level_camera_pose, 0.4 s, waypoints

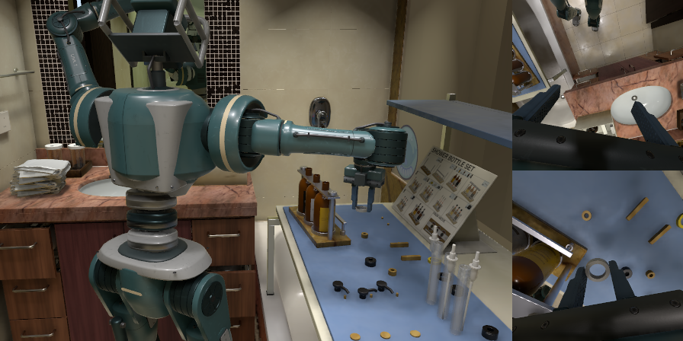R 320 464 1210, 0 100 0, 86 0 -51, 35. L -308 48 1436, 0 100 0, -90 0 43, 110. Base. Camera 1462, 0 28 96, 100 0 0
R580616553500600500586500449035 L423512609500600500410500543110 B500500500

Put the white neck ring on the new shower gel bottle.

R570599573500600500586500449032
